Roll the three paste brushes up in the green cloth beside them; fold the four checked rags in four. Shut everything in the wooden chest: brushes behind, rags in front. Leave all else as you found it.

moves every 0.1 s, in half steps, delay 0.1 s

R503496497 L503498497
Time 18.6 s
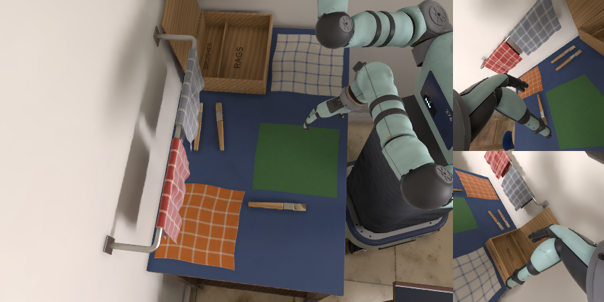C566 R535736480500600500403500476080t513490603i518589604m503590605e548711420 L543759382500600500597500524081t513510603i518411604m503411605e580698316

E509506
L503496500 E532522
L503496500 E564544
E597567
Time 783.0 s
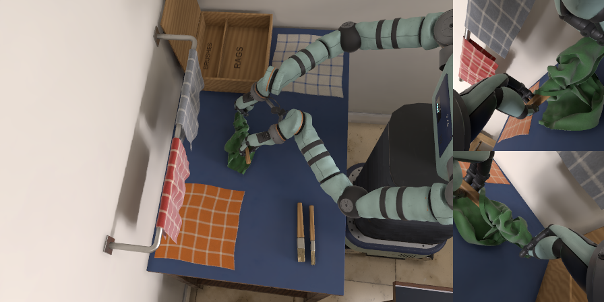C566 R487821423500600500400500495000t510548602i517535602m500548608e574779465 L488820386458589482587545521008t512471604i517451605m503449605e565793334

L503496490t504472487i501520491m501509496
L503496490m500509496
L503498492
L503498492
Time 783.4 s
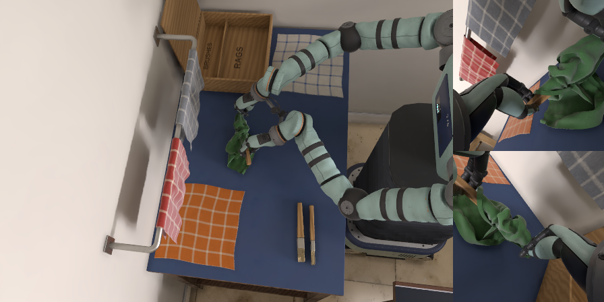C566 R487821423500600500400500495000t510548602i517535602m500548608e574779464 L488820385458589482587545521008t512471604i516452605m504450604e566794333

L505496489
L505496489
L503496490
L503496490
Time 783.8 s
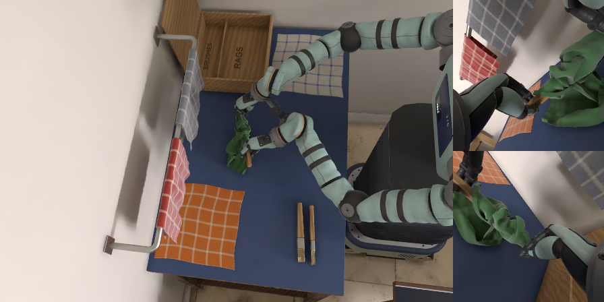C566 R487821423500600500400500495000t511548602i517534602m500548608e574779464 L489820383458589482587545521008t512472604i516453605m503450604e566795331

L503496490
L503496490t504470486m501509496
hold
L503498494
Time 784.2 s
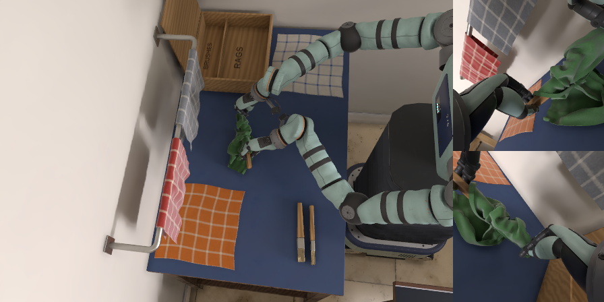C566 R487821423500600500400500495000t511548602i517535602m500548608e574779464 L489819382458589483587545521008t512472604i516453605m504450605e566795330

hold
hold
L501496494
L503496492
L503496490
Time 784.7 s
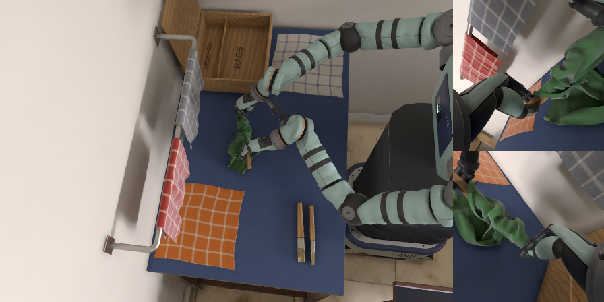C566 R487821423500600500400500495000t511548602i517535602m500548608e574779464 L489819382458589483587545521008t512471604i516452605m505450605e566795329

L502498488
L504498487
L504496487
L502496486
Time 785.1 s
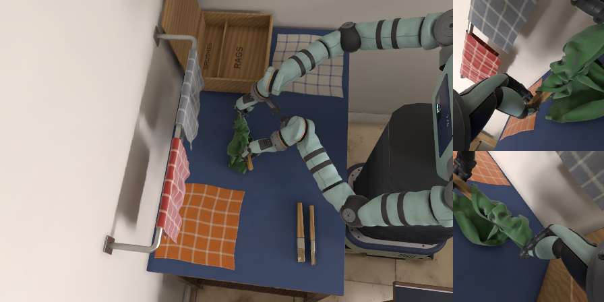C566 R487821422500600499400500495000t511548602i517535602m500548608e574779464 L490819380458589483587545521007t514472605i516452605m505451604e567796328

L502496486
L502496486
L502496484
L502498484t501470486
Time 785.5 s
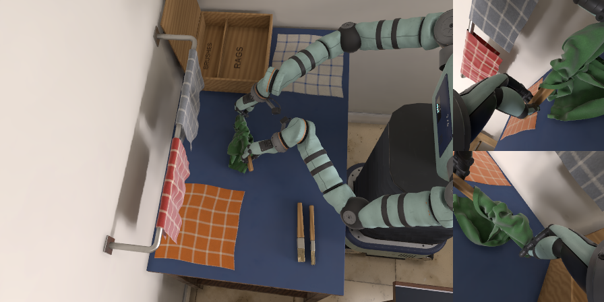C566 R487821423500600500400500495000t511548602i517535602m500548608e574779464 L490819378458589483587545521007t514472605i516452605m505451604e567796327

L502498486i501520491
L503496490
L503496492
hold
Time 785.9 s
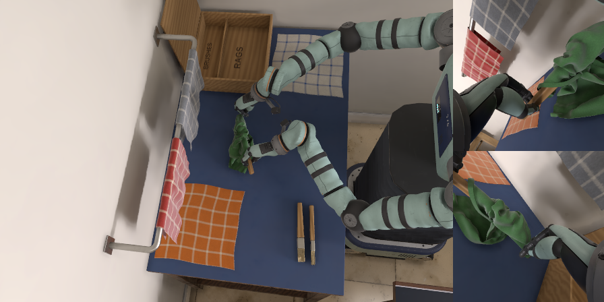C566 R487821423500600500400500495000t511548602i517535602m500548608e574779464 L490819377458589482587545521007t514471605i516452605m505451604e567797325

hold
hold
Lt501471486i501521490m499508497
hold
